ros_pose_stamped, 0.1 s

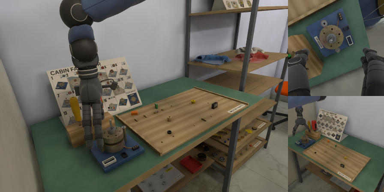R 723 124 121, -5 2 -100, -89 46 5, 152, tips 0 -92 176, 15 90 178, -15 90 178. Base. Camera 193 267 445, 78 -50 -39, -56 -82 -7
pose: {position: {x: 0.7228, y: 0.1237, z: 0.1210}, orientation: {x: 0.519, y: -0.854, z: -0.022, w: 0.015}}
gripper: {position: 0.1523}
thumb: {thumb_x: 0.0000, thumb_y: -0.0919, thumb_z: 0.1765}
index: {index_x: 0.0152, index_y: 0.0898, index_z: 0.1784}
middle: {middle_x: -0.0152, middle_y: 0.0898, middle_z: 0.1784}
base: {forward: 0.0000, left: 0.0000, turn_left: 0.000}

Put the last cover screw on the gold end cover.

pose: {position: {x: 0.7232, y: 0.1240, z: 0.1253}, orientation: {x: 0.519, y: -0.854, z: -0.022, w: 0.015}}
thumb: {thumb_x: 0.0000, thumb_y: -0.0897, thumb_z: 0.1769}
index: {index_x: 0.0152, index_y: 0.0881, index_z: 0.1783}
middle: {middle_x: -0.0152, middle_y: 0.0882, middle_z: 0.1783}
base: {forward: 0.0001, left: -0.0001, turn_left: 0.000}
